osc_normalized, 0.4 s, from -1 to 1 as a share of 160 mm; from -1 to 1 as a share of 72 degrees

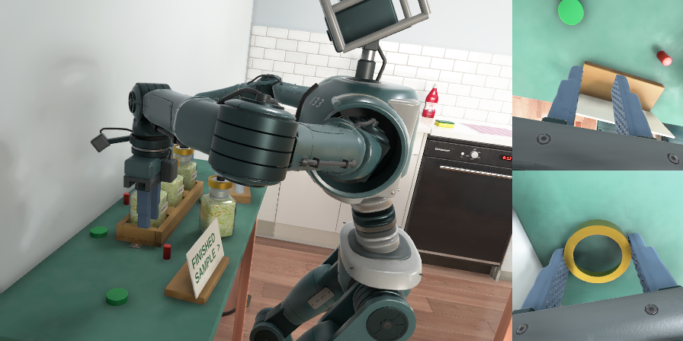R 553 -449 20, 0 0 -100, -100 1 0, 59. L 393 273 151, 0 0 -100, 0 -100 0, 30. Base. Camera 145 936 485, 9 -95 -31, -98 -13 11

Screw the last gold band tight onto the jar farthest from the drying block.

[-0.027, 0.163, 0.413, 0.000, -0.002, 0.094, 0.08, 0.000, 0.000, 0.000, 0.000, 0.000, 0.000, 0.45, 0.000, 0.000, 0.000]
